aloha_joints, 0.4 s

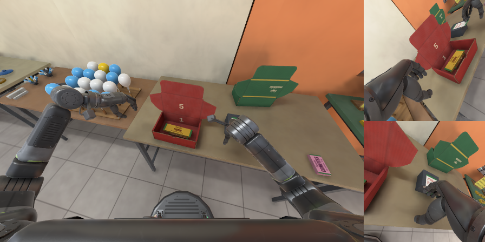R joints 22 34 -33 131 8 -113 66, 390 -222 128, 0 0 -100, 87 -49 0, 70, tips 15 5 125, 21 89 125, 4 89 125, -13 90 122, -27 90 109. L joints 27 49 -12 110 77 -71 -20, 470 248 212, 16 -18 -97, -65 72 -24, 42, tips 15 -18 125, 21 -75 125, 4 -75 125, -12 -76 122, -28 -78 109. Torso joints 324. Base. Head 0 50. Camera 77 0 632, 63 0 -78, 0 -100 0
[0.479, 0.860, -0.202, 1.916, 1.349, -1.232, -0.355, 0.44, 0.015, -0.018, 0.125, 0.021, -0.075, 0.125, 0.004, -0.075, 0.125, -0.012, -0.076, 0.122, -0.028, -0.078, 0.109, 0.392, 0.587, -0.568, 2.295, 0.135, -1.964, 1.155, 0.73, 0.015, 0.005, 0.125, 0.021, 0.089, 0.125, 0.004, 0.089, 0.125, -0.013, 0.090, 0.122, -0.027, 0.090, 0.109, 0.324, 0.000, 0.000, 0.000, -0.001, 0.873]

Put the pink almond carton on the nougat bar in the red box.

[0.480, 0.861, -0.202, 1.917, 1.348, -1.233, -0.354, 0.44, 0.015, -0.018, 0.125, 0.021, -0.076, 0.125, 0.004, -0.075, 0.125, -0.012, -0.076, 0.122, -0.028, -0.078, 0.109, 0.214, 0.755, -0.305, 2.328, 0.219, -1.951, 1.238, 0.75, 0.015, 0.004, 0.125, 0.021, 0.090, 0.125, 0.004, 0.090, 0.125, -0.013, 0.091, 0.122, -0.027, 0.092, 0.108, 0.324, 0.000, 0.000, 0.000, 0.001, 0.870]
